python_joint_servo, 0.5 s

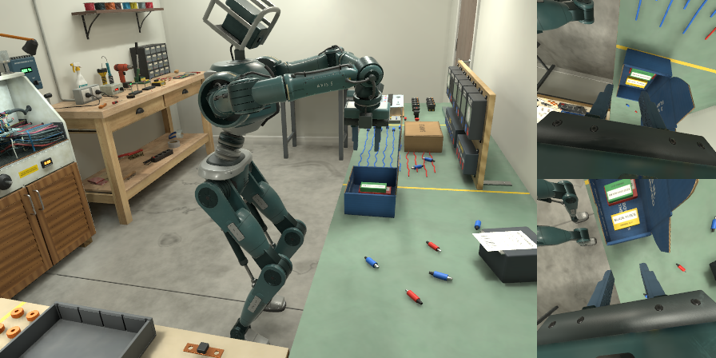R joints 112 55 -105 75 114 -93 -70, 513 -346 249, -2 23 -97, 100 0 -3, 44. L joints 102 35 -99 99 -63 58 -32, 460 17 208, -2 -55 -83, 100 0 -3, 44. Torso joints 371. Base. Camera 603 -1408 607, -31 87 -39, 95 30 -8
right.servo_j([1.954, 0.967, -1.829, 1.310, 1.994, -1.629, -1.217])
right.gripper.move(0.044)
left.servo_j([1.772, 0.604, -1.724, 1.724, -1.091, 1.011, -0.563])
left.gripper.move(0.044)
torso.move(0.371)
base.move(0.000, 0.000, 0.000)

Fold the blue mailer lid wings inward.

right.servo_j([1.954, 0.966, -1.829, 1.311, 1.994, -1.630, -1.215])
left.servo_j([1.772, 0.605, -1.724, 1.724, -1.091, 1.011, -0.564])
base.move(-0.003, 0.013, -0.003)
